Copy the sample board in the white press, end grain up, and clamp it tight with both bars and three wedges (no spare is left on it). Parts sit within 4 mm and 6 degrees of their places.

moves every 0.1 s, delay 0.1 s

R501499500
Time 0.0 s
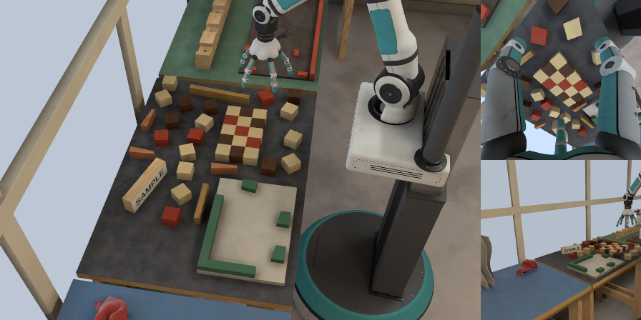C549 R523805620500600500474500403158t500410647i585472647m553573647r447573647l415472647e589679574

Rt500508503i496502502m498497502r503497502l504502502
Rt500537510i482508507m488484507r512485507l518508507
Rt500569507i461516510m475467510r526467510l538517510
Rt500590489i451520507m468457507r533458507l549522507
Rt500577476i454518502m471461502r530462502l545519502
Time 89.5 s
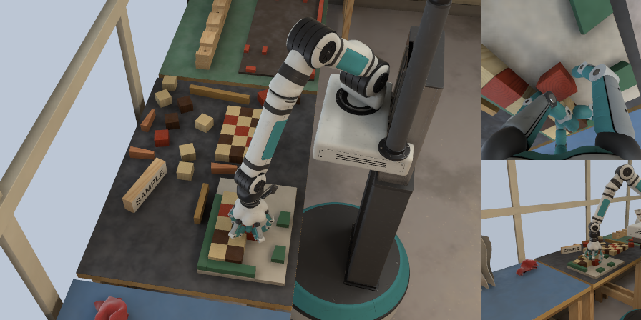C549 R509851487500600500481500402039t500528600i540487648m516522609r484522609l461488648e547699522

hold
hold
R501498501501500506500
R500497501502500511500
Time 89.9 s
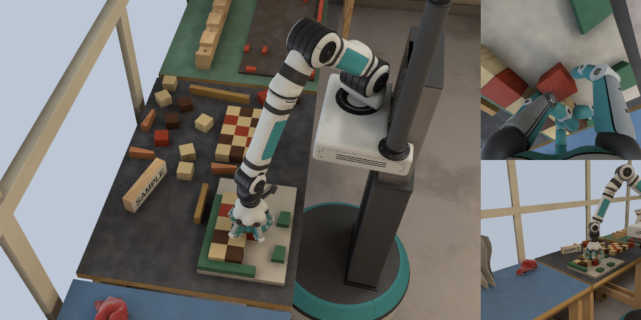C549 R509851487500600500481500402039t500528600i539488647m516522609r484522609l461488647e547699522

R502496500502500513500
R501495500502500513500
R498496500502500511500
R489497501501500507500
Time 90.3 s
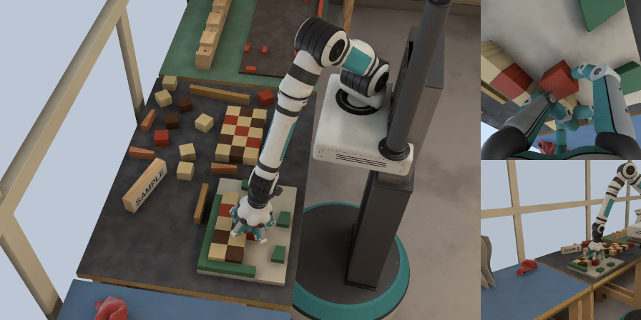C549 R509850487485599503481500402039t500528600i539488647m516522609r484522609l461488647e552697520

R482498503500500504500
R480499504
R484499503
R492499502
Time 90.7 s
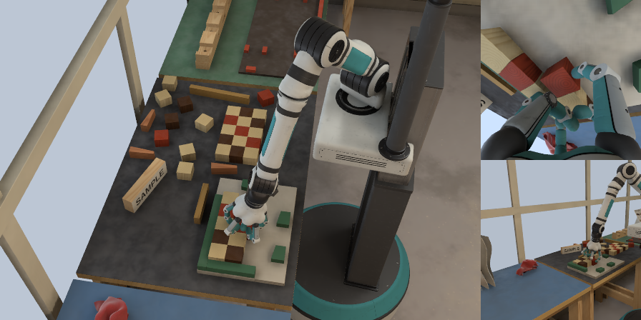C549 R503849488476597504482499402039t500528600i539487647m516522609r484522609l461488647e550698520

hold
Ri499500500
Ri498500500
R502494501500500499500i497500499
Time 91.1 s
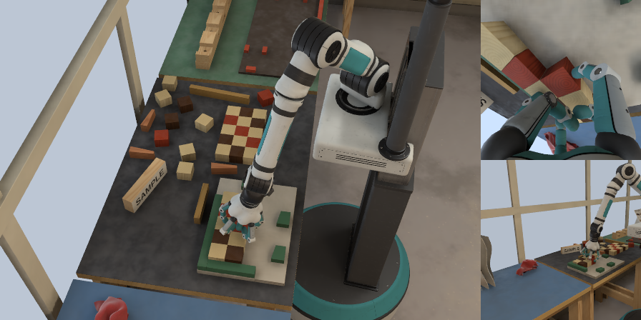C549 R499849488476597504481499402039t500528600i540487647m516522609r484522609l461488647e549698521

R506483501500500495500
R505477504499500491500i499500499
R499481512498499488500i501500500
R490487521498497488500
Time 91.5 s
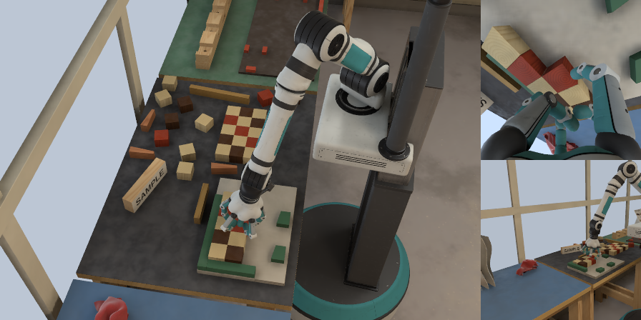C549 R501843489483598503481500402039t500528600i537487646m516522609r484522609l461488647e551695524

R479494536499494491500
R472499550500492495500
R469502557500491498500
R469502558500491499500
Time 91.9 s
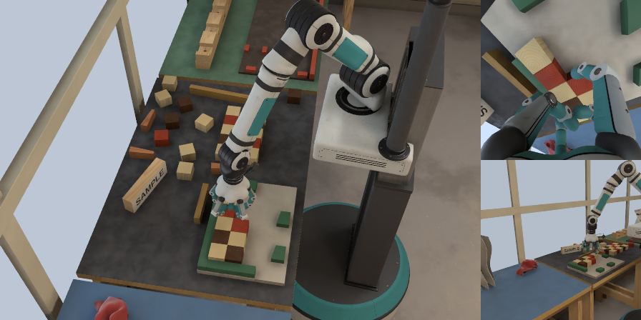C549 R495840500495600501487500401038t500528600i538487646m516522609r484522609l461488647e545693534

R468502558501491499500
R468502558501491500500
R468502558501491500500
R469502558501491500500
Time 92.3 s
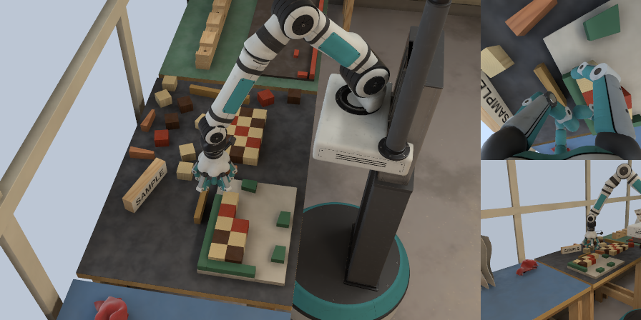C549 R479841529498600500503500400039t500528600i538487646m516522609r484522609l461488647e537695547

R469502558500491500500
R469502558500491499500
R468502557501491500500
R471503553501491500500
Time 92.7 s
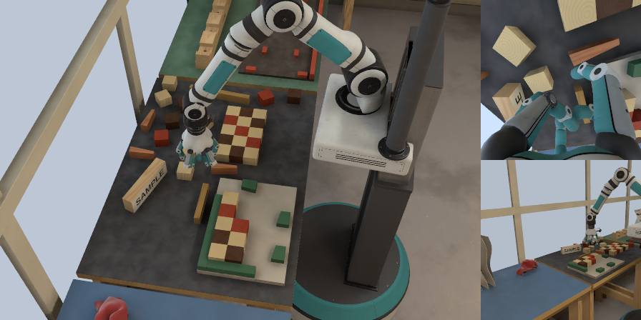C549 R467843551499600499514499401039t500528600i538487646m516522609r484522609l461488647e529700560

R479507540501494500500
R487510525501496500500
R495506511
hold
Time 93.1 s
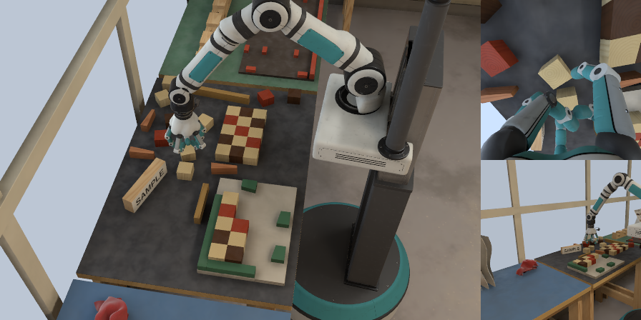C549 R456846572500600500525499403039t500528600i538487646m516522609r484522609l461488647e523707569

R502499500
hold
hold
R501501501
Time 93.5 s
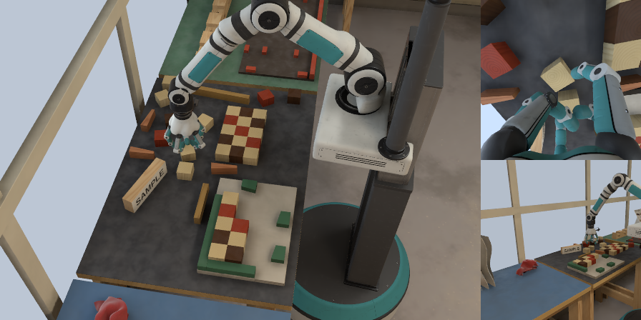C549 R455847573500600500526500404039t500528600i538487646m516522609r484522609l461488647e523708569

R501509501
R501517501
R501519500500499500500
R501517500
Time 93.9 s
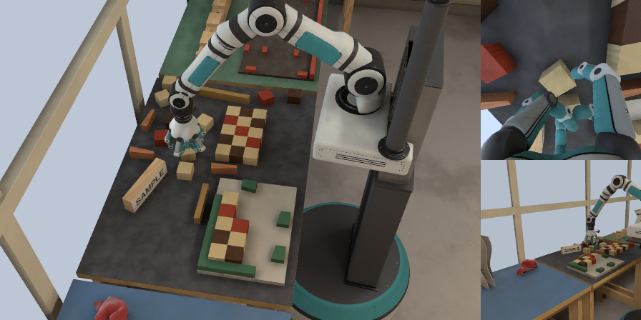C549 R455851573500600500526500404039t500528600i538487646m516522609r484522609l461488647e521710569

R501509501
hold
hold
R501499500
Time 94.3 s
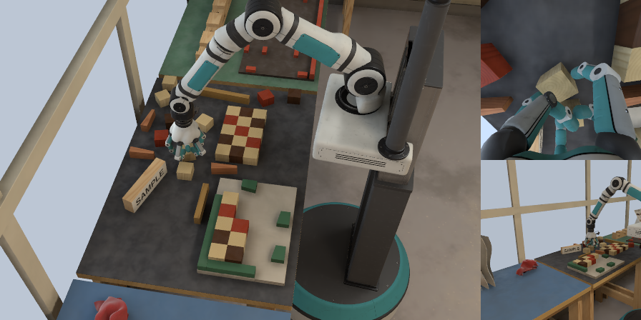C549 R455856573500600500527500404039t500528600i538487646m516522609r484522609l461488647e519714570

hold
hold
Ri495502502l506501502
hold
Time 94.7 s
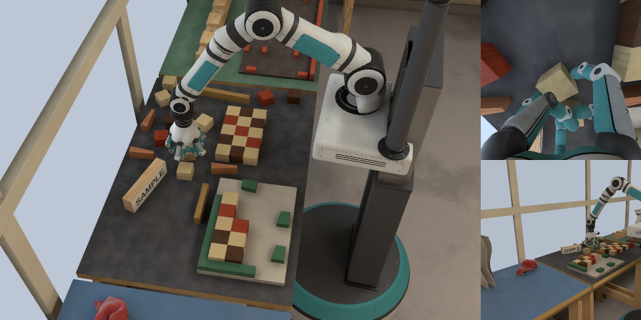C549 R455856573500600500527500404039t500528600i538487646m516522609r484522609l461488647e519714570

Ri495502501l505502501
Ri494502501l506502501
Ri494502501l507503500
Ri494502501l507502500
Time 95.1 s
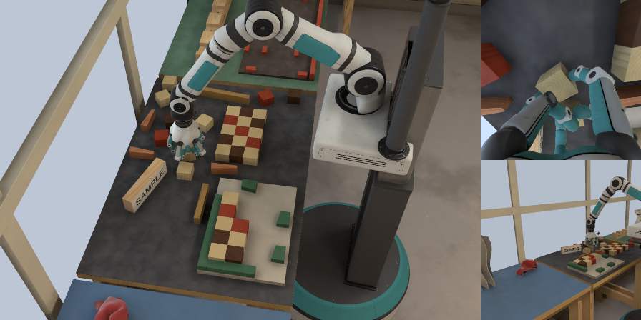C549 R455856573500600500527500404039t500528600i533489648m516522609r484522609l467489649e519714569

Ri493502500l509503499
Ri491502499l510503498
hold
Rl509502497
Ri491501497l509501497
hold
